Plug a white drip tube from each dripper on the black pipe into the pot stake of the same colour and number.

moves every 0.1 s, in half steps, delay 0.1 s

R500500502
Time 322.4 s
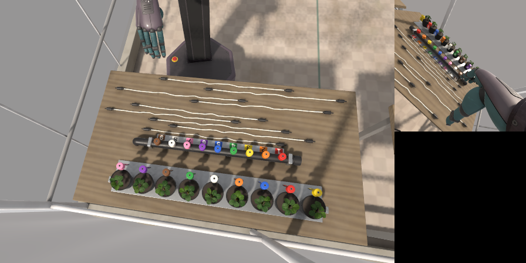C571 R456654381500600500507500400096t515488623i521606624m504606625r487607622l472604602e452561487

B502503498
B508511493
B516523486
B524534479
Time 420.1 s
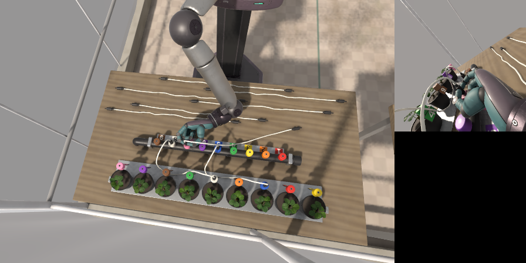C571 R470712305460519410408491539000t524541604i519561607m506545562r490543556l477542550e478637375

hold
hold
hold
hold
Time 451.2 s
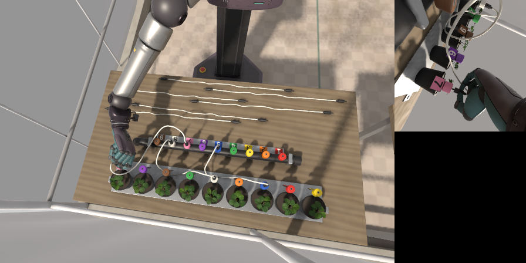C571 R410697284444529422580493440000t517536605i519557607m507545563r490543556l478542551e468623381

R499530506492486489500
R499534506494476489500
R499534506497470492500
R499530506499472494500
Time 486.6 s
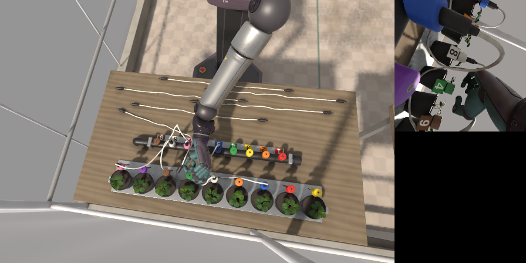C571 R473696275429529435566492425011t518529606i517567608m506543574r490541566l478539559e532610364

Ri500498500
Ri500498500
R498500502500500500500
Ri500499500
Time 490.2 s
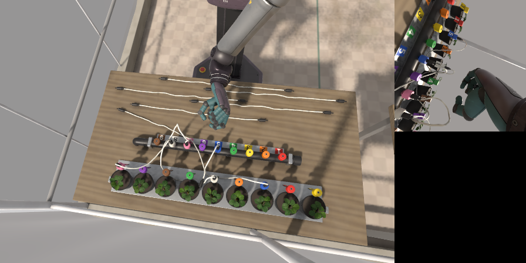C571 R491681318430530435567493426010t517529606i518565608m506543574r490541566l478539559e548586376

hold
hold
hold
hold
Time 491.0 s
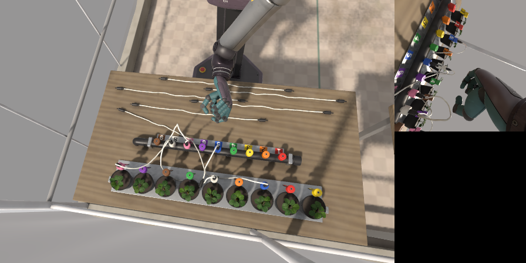C571 R492682325431531435566493426010t517529606i518565608m506543574r490541566l478539559e549587376

R473528557504516471500
R461530536505524455500
R452532520507530442500
R445536511506532438500
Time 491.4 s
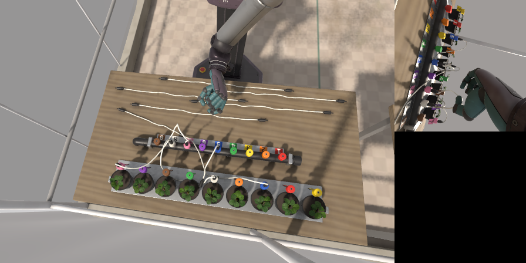C571 R487688333432548444554481418010t517529606i518565608m506543574r490541566l478539559e541586374

R440540507508532438500
R436542508508532438500
R436540508508532438500
R436540508506534438500
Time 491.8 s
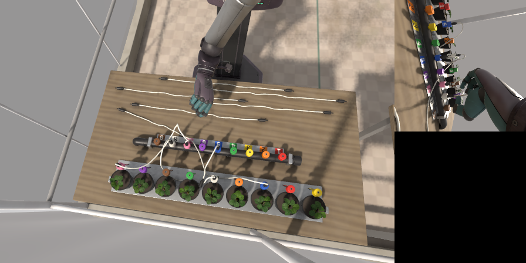C571 R477696334446573459528470409010t517529606i518565608m506543574r490541566l479539559e524583374

R438540508506534438500
R438542508506532438500
R437542510508532438500
R436542508508532438500
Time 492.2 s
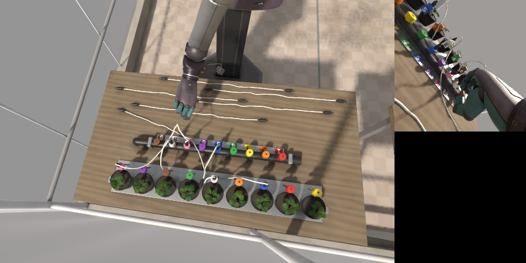C571 R467705336470591472497469405010t517529606i518565608m506543574r490541566l479539559e506581376

R440540507508532438500
R446542502506532438500
R451546496506532438500
R455552487507532440500
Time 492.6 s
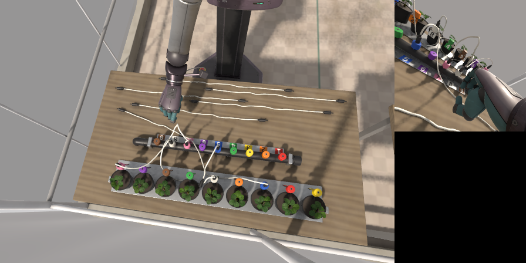C571 R459713336501598479469480407010t517529606i518565608m506543574r490541566l479539559e486583382

R466552475507530444500
R477548467505526453500e420550529
R489536467504520463500
R494526475502514473500
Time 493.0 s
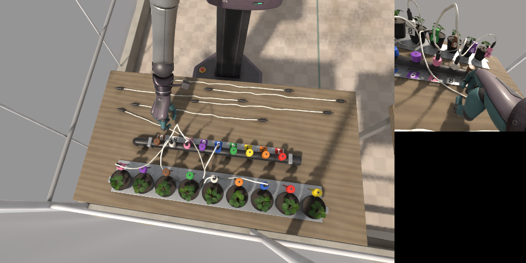C571 R455721331527594481451496413010t517529606i518565608m506543574r490541566l479539559e470591388

R498514486
hold
R502500500
hold
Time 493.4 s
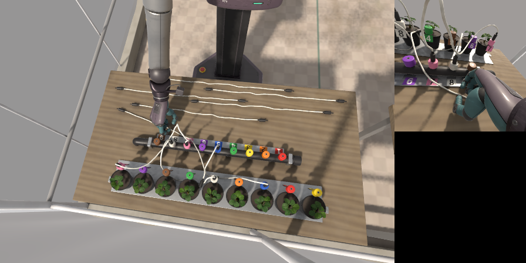C571 R454723329532593480448500415010t517529606i518565608m506543574r490541566l478539559e467594390

R502498502500500500500
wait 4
R502498500
hold
hold
R502510500
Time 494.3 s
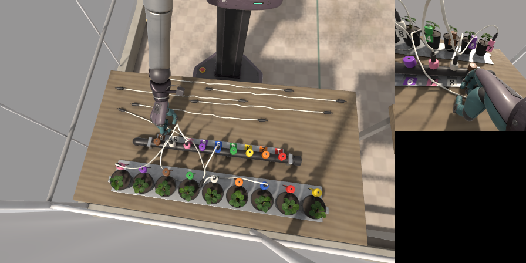C571 R455723329532593480448500415010t517529606i518565608m506543574r490541566l479539559e467594389

R502522498
R502532498
R501532496
R501530496
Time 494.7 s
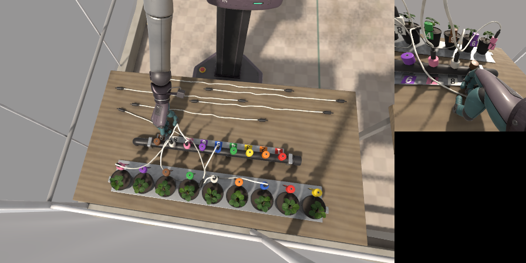C571 R455728328532593480448500415010t517529606i518565608m506543574r490541566l479539559e466598388

R501526496
hold
R502510502
Rt500505500i500497501
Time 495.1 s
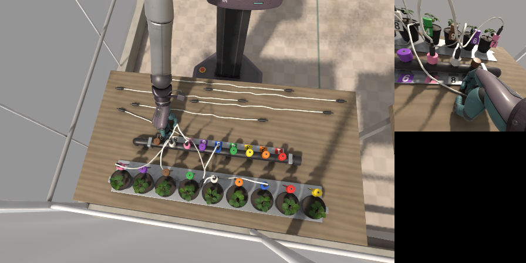C571 R455730327532593479448499415009t517529606i518563606m506543574r490541566l479539559e466601387

hold
Ri500497502
Rt500503500i500497502
Ri500497501
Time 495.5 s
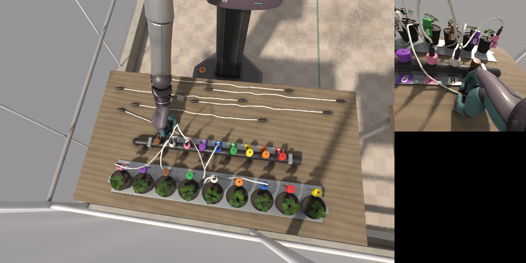C571 R454730327531593479448498415003t517534606i518560607m506543574r490541566l479539559e466601387

Rt500498500i500496501
Rt500496500i500496501
hold
Ri500495500
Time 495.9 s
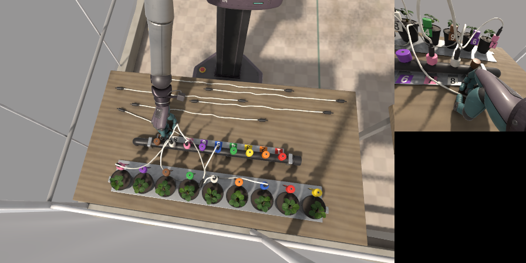C571 R454730327531593479448498415004t517532606i518558608m506543574r490541566l479539559e466601387

hold
Ri500495500
hold
Ri501495500
Rt500502500i500498499
Rt501506498i501495497m500500498r500500499l500500499
Rt501510496i501491495m500500497r500500497l501500497
Rt501511495i502489494m500500497
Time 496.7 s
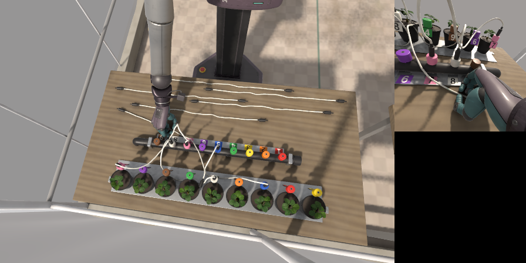C571 R454730327531593479448498415000t518535606i519554607m506543573r490541565l478539559e466601387

Rt501509496m500500497r500500497l501501497
Ri501493497m500500497r500500497l501501497
Rm500500497
Rt500508497i500492497m500500497r500500497l500500498
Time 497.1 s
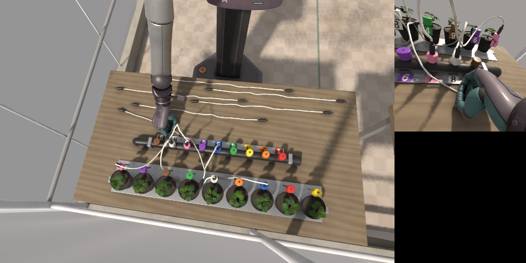C571 R454731327532593480448499415000t519539604i521549605m506543569r491541561l479540555e466601387

Rt500509496i501492496m500500497l500500498
Rm500500497r499501497l500500498
Rt500510495i501491495m500500497l500501498
Rm500501498
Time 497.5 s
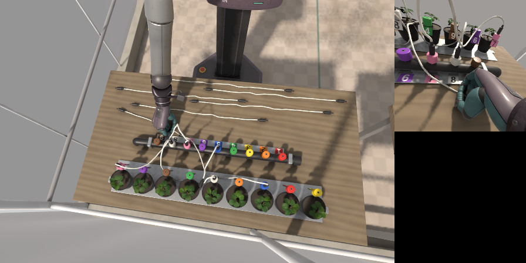C571 R455730327532593480448499415000t518539605i520549606m506543565r490541558l479540552e466601387

Rm500501498r500501498
R505502503l500501499
R505496503m500501499r500501499
R505490503r500501499
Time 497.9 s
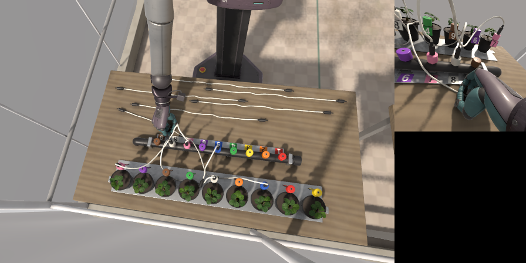C571 R455730327532593480448500415000t518539605i520549606m506544563r490542556l478541551e466601387

R505484503t501511495i502490494
R503478506
R504476510
R506478513t501511494
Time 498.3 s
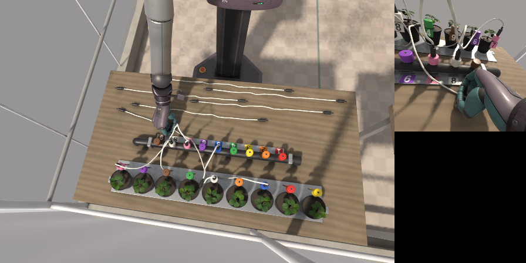C571 R455728328532593480448500415000t518539606i520549607m506545563r490543556l478542551e467598388

R506484511
Ri502491494
hold
Ri502492494
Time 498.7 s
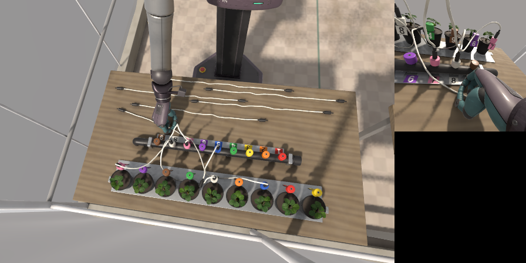C571 R456726329532593480448500415000t518540606i520549607m506545563r490543556l478542551e467596388

R501492504t501508495i501494495m500500499r500501499l500501500
R504476510t500502497i500501498m500500502r500499502l500499501
R510460511498504500500t500493501i499511501m500500507r500499504l500499503
R523456506490516504500t500488502i499516502m500499511r500499507l501498505
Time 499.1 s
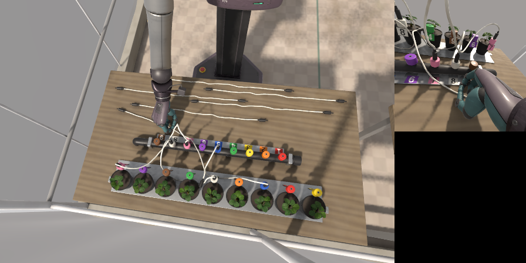C571 R456723330532593480448500415000t517539605i520552606m506545565r490542557l478541552e468593389

R536464498483530509500i498514502r500499505
R551478490476544514500t500494500m500499505e613494423
R556486483470554517500i499502500r500500502l500500502e628514415
R560492480467558519500r500500502e633534416
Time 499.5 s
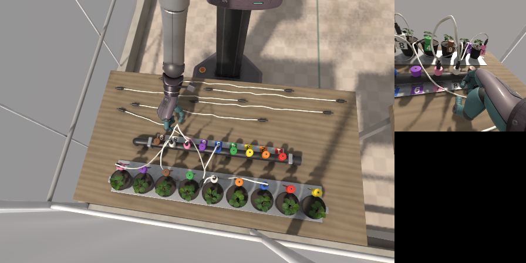C571 R463717328520590462431486429011t518528606i518566608m506543574r490541563l479540556e484590380

R560494480467560519500i500499500l500500502
R560496480467562519500r500500502l500500502
R558500481466560517500t500501500
R551504480470554517500r500499501
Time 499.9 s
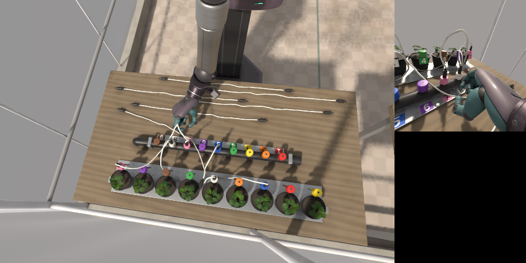C571 R473716323490580441413464467011t518529606i518565608m506543574r490541565l478540559e504598369

R539508480474546514500r500499501
R521516478481536509500l501499501
R505522479487524506500
R498518486492514503500
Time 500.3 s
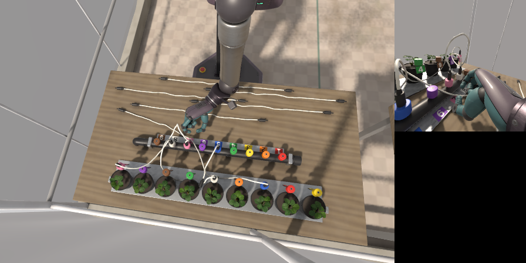C571 R476718319474573437410457488010t518529606i518565608m506543574r490540566l479539559e512607365

hold
hold
hold
hold
hold
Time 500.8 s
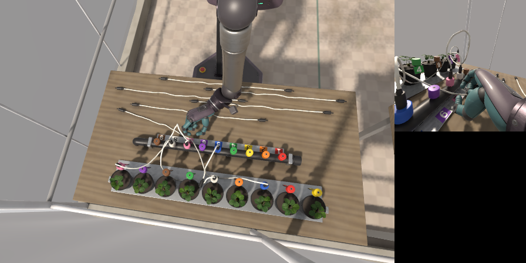C571 R476719318472572436410456491010t518529606i518565608m506543574r490540566l479539560e512609364

hold
hold
hold
R498498500
R496498501
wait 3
R497506494
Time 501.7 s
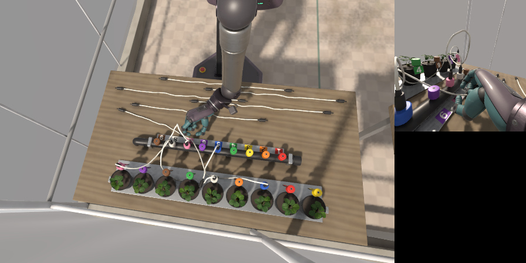C571 R476719318472572436410456491010t518529606i518565608m506543574r490540566l479539560e512609364

R494514487
R491520483
R491522481
R491520483
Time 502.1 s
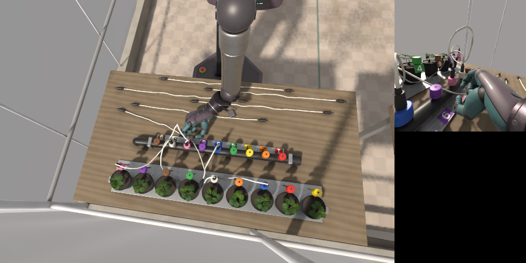C571 R475722315472572436410456491010t518529606i518565608m506543574r490540566l479539560e511612364

R492518485500498500500
hold
hold
R500500500500500500500i500499500
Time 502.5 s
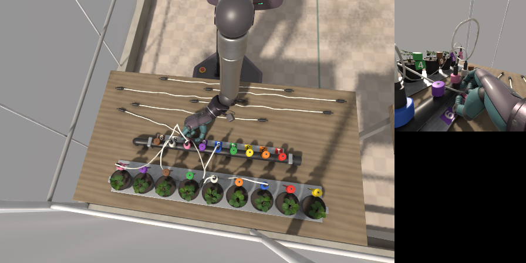C571 R474725313472572436411456490010t518529606i518565608m506543574r490540566l479539560e511615364

hold
Rt500504501i500495500
Ri500495500
Rt500504500i501495500
R498498502i501494500
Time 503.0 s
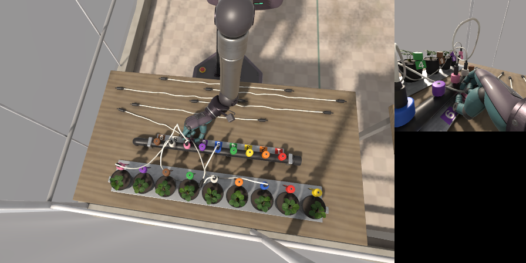C571 R474725313472572436410456490003t518534607i518560608m506543574r490540566l479539560e511615364

Rt500502500i501495500
Rt499498500i500494500
Rt499496500i500495499
Rt500496500i501495499
